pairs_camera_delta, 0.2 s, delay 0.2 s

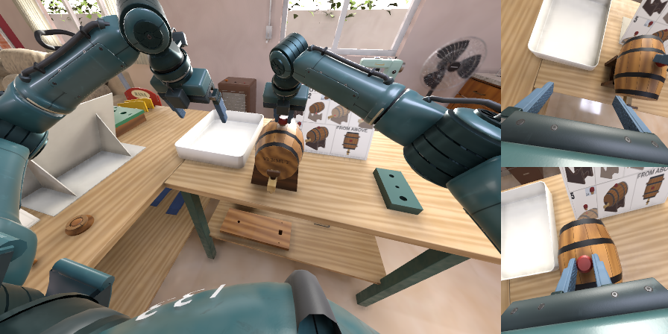R 104 -155 531, 13 32 94, 97 16 -19, 28. L -126 -136 434, 12 34 93, 97 16 -19, 110. Base. Camera 484, 0 -76 -65

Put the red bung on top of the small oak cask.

R: position x=+0 y=+8 z=+7 grip=-28 | base forward=+0 left=+0 turn_left=+0.0
